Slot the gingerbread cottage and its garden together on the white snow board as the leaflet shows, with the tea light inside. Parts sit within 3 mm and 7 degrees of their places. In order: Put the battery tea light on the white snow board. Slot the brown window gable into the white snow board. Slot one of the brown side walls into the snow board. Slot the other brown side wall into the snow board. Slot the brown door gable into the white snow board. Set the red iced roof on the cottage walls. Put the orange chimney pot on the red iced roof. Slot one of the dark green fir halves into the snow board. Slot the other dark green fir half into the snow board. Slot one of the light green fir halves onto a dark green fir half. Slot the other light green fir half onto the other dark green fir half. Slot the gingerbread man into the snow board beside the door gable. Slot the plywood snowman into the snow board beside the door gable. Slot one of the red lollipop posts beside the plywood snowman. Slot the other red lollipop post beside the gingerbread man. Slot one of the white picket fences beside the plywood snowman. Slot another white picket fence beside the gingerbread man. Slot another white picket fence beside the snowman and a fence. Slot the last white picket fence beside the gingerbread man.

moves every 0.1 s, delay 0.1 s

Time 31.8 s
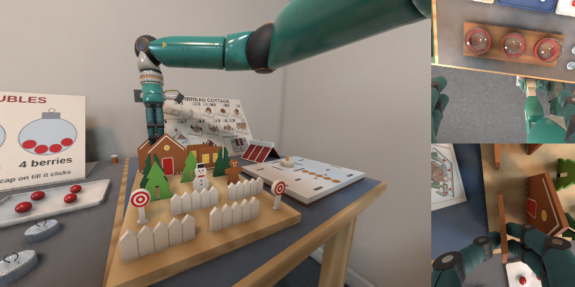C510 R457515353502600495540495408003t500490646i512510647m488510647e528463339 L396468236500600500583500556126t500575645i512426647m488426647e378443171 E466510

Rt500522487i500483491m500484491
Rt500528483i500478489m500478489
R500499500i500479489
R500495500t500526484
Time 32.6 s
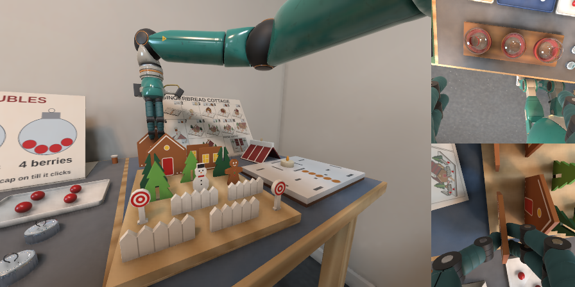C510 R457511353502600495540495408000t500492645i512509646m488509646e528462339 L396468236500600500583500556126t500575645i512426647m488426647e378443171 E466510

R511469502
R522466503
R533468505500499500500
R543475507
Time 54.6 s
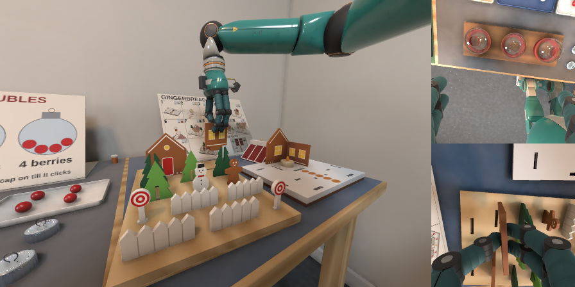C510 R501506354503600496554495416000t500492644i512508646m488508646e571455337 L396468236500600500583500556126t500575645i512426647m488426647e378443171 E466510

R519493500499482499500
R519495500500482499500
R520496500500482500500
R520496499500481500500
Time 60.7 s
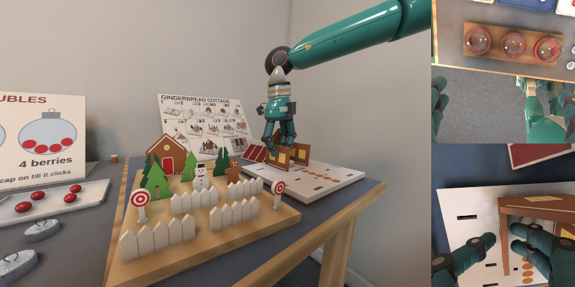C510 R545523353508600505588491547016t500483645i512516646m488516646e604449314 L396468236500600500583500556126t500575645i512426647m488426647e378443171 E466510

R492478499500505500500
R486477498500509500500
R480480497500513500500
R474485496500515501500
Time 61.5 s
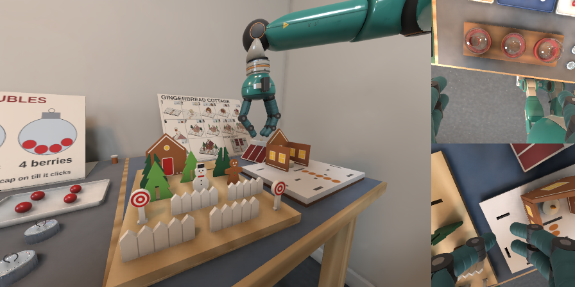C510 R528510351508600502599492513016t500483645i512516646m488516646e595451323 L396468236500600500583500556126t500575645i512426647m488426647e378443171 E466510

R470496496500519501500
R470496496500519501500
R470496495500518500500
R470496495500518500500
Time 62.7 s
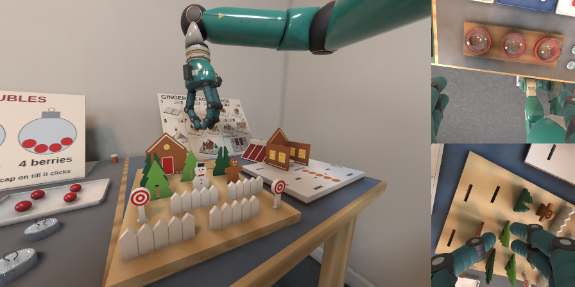C510 R489504345505600496576494436016t500483645i512516646m488516646e562453339 L396468236500600500583500556126t500575645i512426647m488426647e378443171 E466510

R470498496501518500500
R471500495500518501500
R473503495500517501500
R476508496500515500500
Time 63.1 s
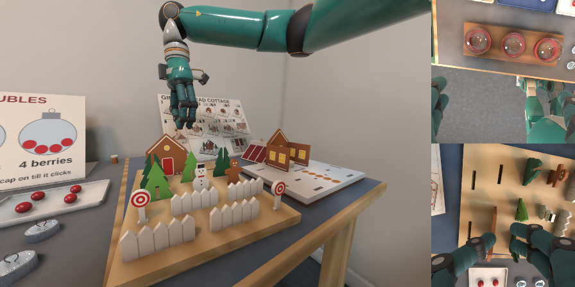C510 R476504343503600495556495417016t500483645i512516646m488516646e550454340 L396468236500600500583500556126t500575645i512426647m488426647e378443171 E466510

R479514497500513500500
R484519498501510501500
R491520499501505501500
R497518499500502500500
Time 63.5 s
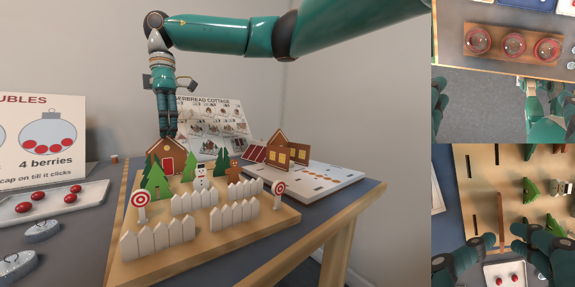C510 R468510342502600496541495409016t500483645i512516646m488516646e542456340 L396468236500600500583500556126t500575645i512426647m488426647e378443171 E466510

R499514500
R500509500
R500504500
hold
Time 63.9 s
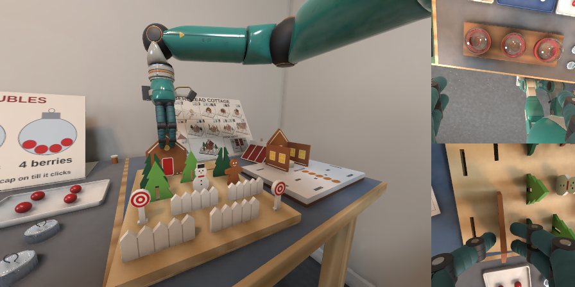C510 R468516342502600495540495409016t500483645i512516646m488516646e541459340 L396468236500600500583500556126t500575645i512426647m488426647e378443171 E466510

hold
Rt500503500i500496500m500497500
Rt500504500i500495500m500496500
hold
Rt500504500i500495500m500496500
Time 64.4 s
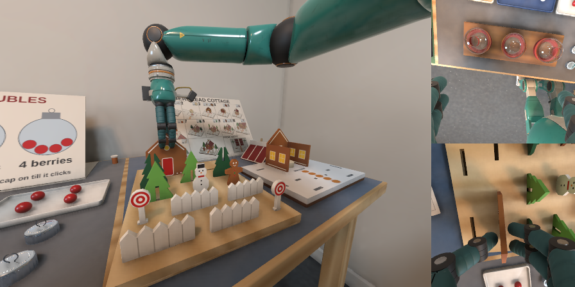C510 R468516342502600496540495409010t500486645i512513647m488514646e541459341 L396468236500600500583500556126t500575645i512426647m488426647e378443171 E466510

Rt500504500i500495500m500496500
Ri500495500m500496500
Rt500499501i500499500m500496501
Rt500499500m500496500
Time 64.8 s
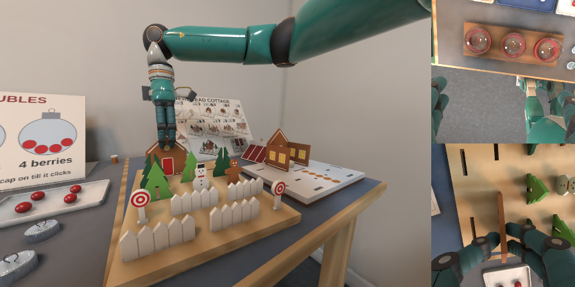C510 R468516342502600496540495409004t500489645i512509647m488510646e541459341 L396468236500600500583500556126t500575645i512426647m488426647e378443171 E466510

Rt500501500i500498500m500499500
Rt500512495i500490496m500493496
Rt500523488i500483491m500485492
Rt500528483i500477488m500479489
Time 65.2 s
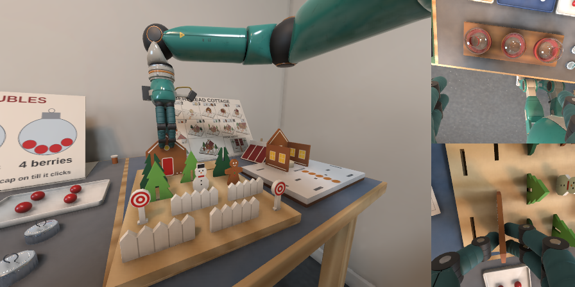C510 R468516342502600496540495409001t500489645i512508647m488508646e541459341 L396468236500600500583500556126t500575645i512426647m488426647e378443171 E466510

R500499500i500478488
R500495500
R500489500
R500485500
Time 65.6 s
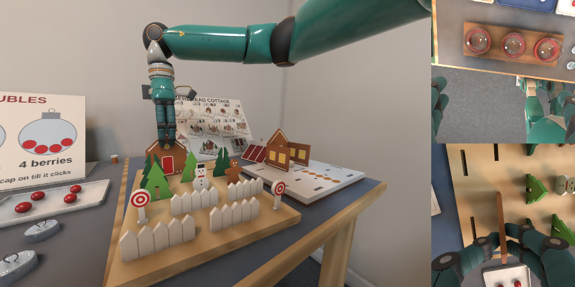C510 R468514342502600495540495409000t500491644i512507646m488508646e541459340 L396468236500600500583500556126t500575645i512426647m488426647e378443171 E466510

R500481500
R501473500
R504465500
R510459501
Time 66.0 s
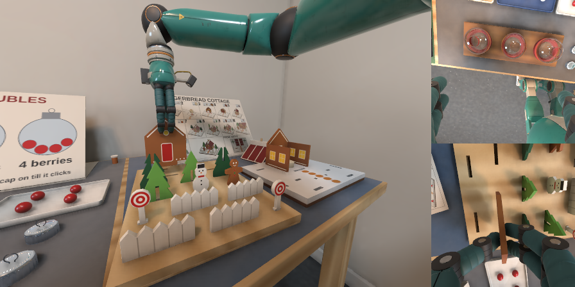C510 R468504342502600495540495409000t500491644i512507646m488508646e541455340 L396468236500600500583500556126t500575645i512426647m488426647e378443171 E466510

R516458502e511480496
R524467502e520482496
R532479502
R541491503499499499500
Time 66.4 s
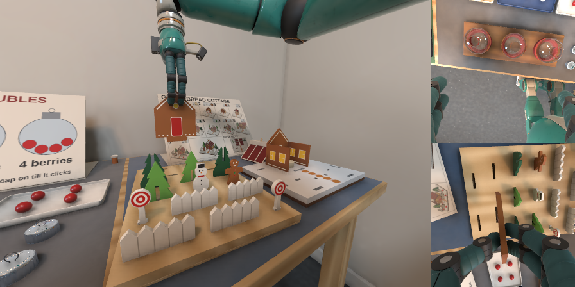C510 R477489342502600496540495408000t500491644i512507646m488508646e546447338 L396468236500600500583500556126t500575645i512426647m488426647e378443171 E466510

R547499504499498499500
R551502504
R554502504500499500500
R555502504
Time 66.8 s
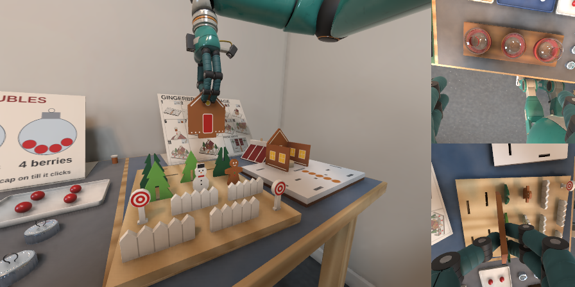C510 R497488344502600495542495409000t500491644i512507646m488508646e565447336 L396468236500600500583500556126t500575645i512426647m488426647e378443171 E466510

R554502505499498499500
R554502505
R554502504
R554502504500499499500
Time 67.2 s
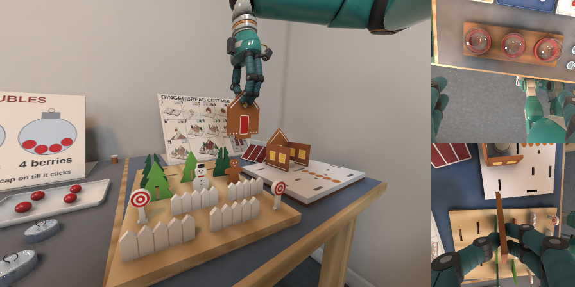C510 R521489346503600495543494410000t500491644i512507646m488508646e586448328 L396468236500600500583500556126t500575645i512426647m488426647e378443171 E466510

R554502504499498499500
R554502504
R552503504
R546508504500499499500e525500471
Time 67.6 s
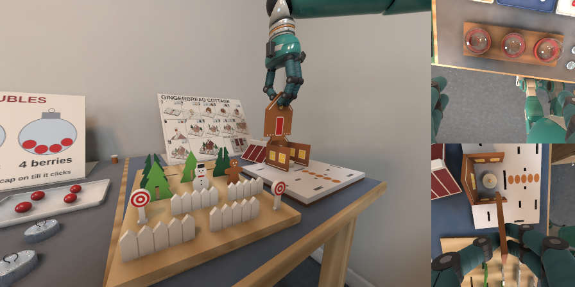C510 R545490347503600494545493411000t500491644i512507646m488508646e603447315 L396468236500600500583500556126t500575645i512426647m488426647e378443171 E466510

R538516504
R527526503500499500500
R518534502
R510532500
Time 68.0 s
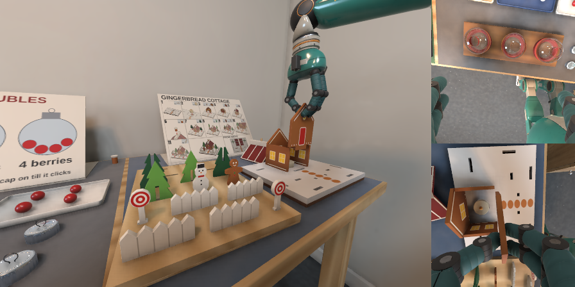C510 R559499349504600494546493412000t500491644i512507646m488508646e612447303 L396468236500600500583500556126t500575645i512426647m488426647e378443171 E466510

R504526500t500525485m500479489
R501518500
R500512500
R500506500
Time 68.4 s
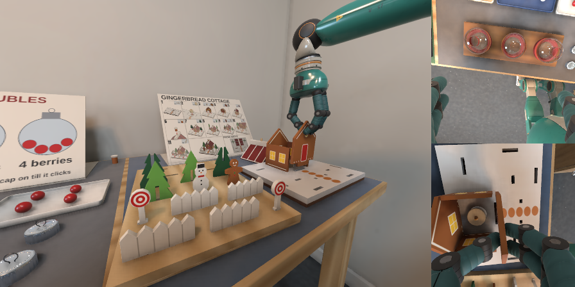C510 R561509349504600494546493412000t500491644i512507646m488508646e613446301 L396468236500600500583500556126t500575645i512426647m488426647e378443171 E466510

hold
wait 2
R499500502
R499501503500501500500
R499501503
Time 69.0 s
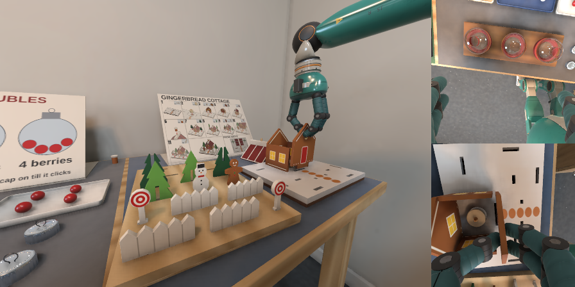C510 R561510349504600494546493412000t500491644i512507646m488508646e613446302 L396468236500600500583500556126t500575645i512426647m488426647e378443171 E466510

R499502502
R499503501
R499505501
R500506500
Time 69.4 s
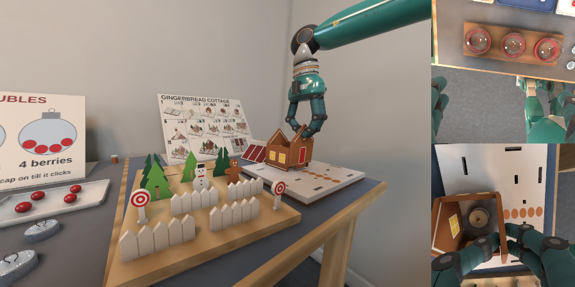C510 R561511350504600494546493411000t500491644i512507646m488508646e612446303 L396468236500600500583500556126t500575645i512426647m488426647e378443171 E466510

R500506500
hold
R500501500
hold
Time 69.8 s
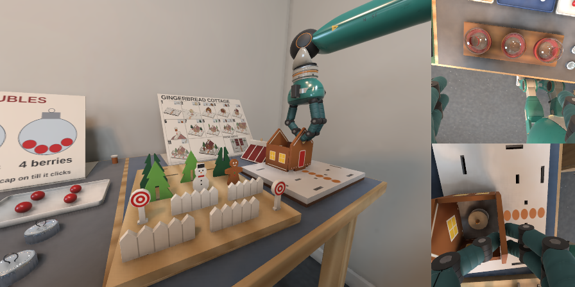C510 R561513350504600494546493411000t500491644i512507646m488508646e612446303 L396468236500600500583500556126t500575645i512426647m488426647e378443171 E466510

hold
R500503500
R500505500
R500505500
R500504500500501500500
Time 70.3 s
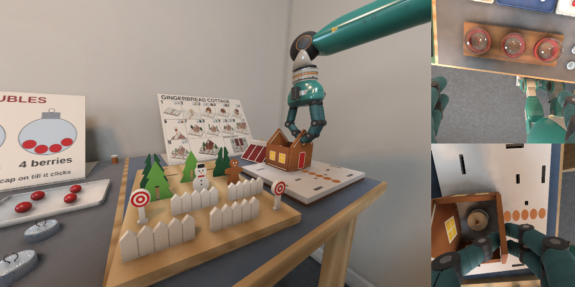C510 R561515350504600494546493411000t500491644i512507646m488508646e612446303 L396468236500600500583500556126t500575645i512426647m488426647e378443171 E466510

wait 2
R500502500t500519490i500483492m500483492
Rt500507497i500494498m500494498
Rt500499500i500501500m500501500
Rt500498500i500502500m500502500
Rt500497500i500503500m500503500
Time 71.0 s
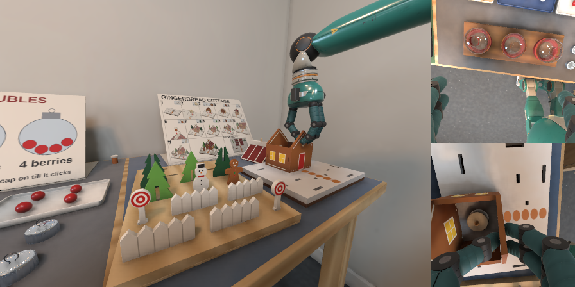C510 R561515350504600494545493411002t500489645i512508647m488508646e612446303 L396468236500600500583500556126t500575645i512426647m488426647e378443171 E466510

Rt500496500i500504500m500504500
R500500500t500487500i500514500m500513500
Rt500489500m500513500
Ri500510500
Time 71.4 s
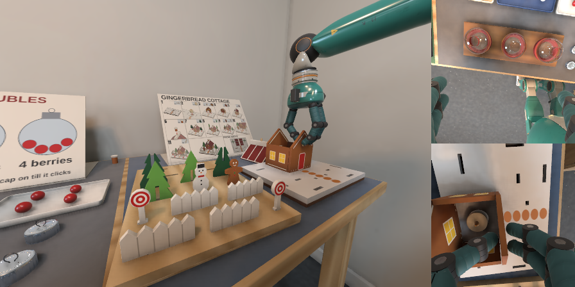C510 R561516350504600494545493411014t500483645i512514647m488514646e612446303 L396468236500600500583500556126t500575645i512426647m488426647e378443171 E466510

hold
R500499500t500499501
R500494500
R500487501500499500500
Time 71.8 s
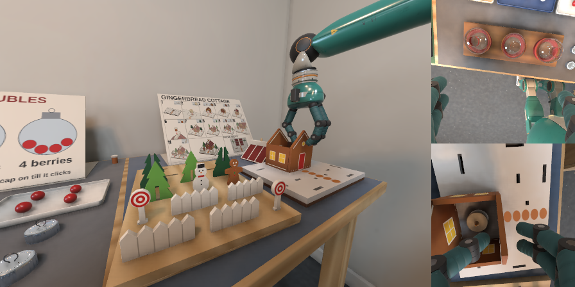C510 R561515350504600494545493411031t500475645i512523647m488524646e612446303 L396468236500600500583500556126t500575645i512426647m488426647e378443171 E466510

R499479502500497500500
R498474504500495500500
R497476507500492500500
R497480510500489500500
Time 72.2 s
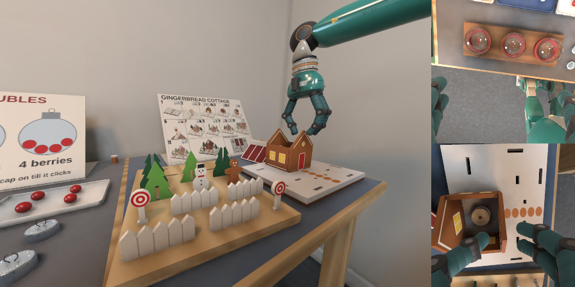C510 R560507351504600494548493413031t500475646i512524647m488524646e612446303 L396468236500600500583500556126t500575645i512426647m488426647e378443171 E466510

R496486512501486500500
R495491514501483501500
R495495515501482501500
R494499516501482500500
